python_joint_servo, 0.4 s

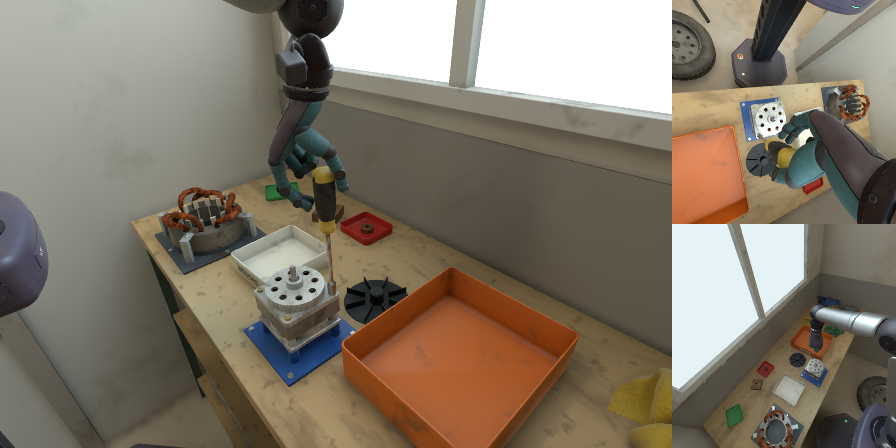R joints 30 33 2 82 5 72 -166, 505 -247 1120, 37 -30 -88, -60 64 -47, 44, tips 15 18 125, 23 77 125, 6 76 125, -10 40 66, -21 38 60. Torso joints 800. Base. Camera 221 -652 1360, 51 69 -51, 78 -62 -5
arm.servo_j([0.532, 0.583, 0.033, 1.432, 0.087, 1.255, -2.897])
arm.gripper.move(0.044)
arm.move_thumb(0.015, 0.018, 0.125)
arm.move_index(0.023, 0.077, 0.125)
arm.move_middle(0.006, 0.076, 0.125)
arm.move_ring(-0.010, 0.040, 0.066)
arm.move_little(-0.021, 0.038, 0.060)
torso.move(0.800)
base.move(0.000, 0.000, 0.000)

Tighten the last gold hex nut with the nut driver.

arm.servo_j([0.541, 0.585, 0.047, 1.434, 0.060, 1.263, -3.010])
arm.move_index(0.024, 0.077, 0.125)
arm.move_middle(0.006, 0.077, 0.125)
arm.move_ring(-0.010, 0.041, 0.066)
arm.move_little(-0.021, 0.039, 0.059)
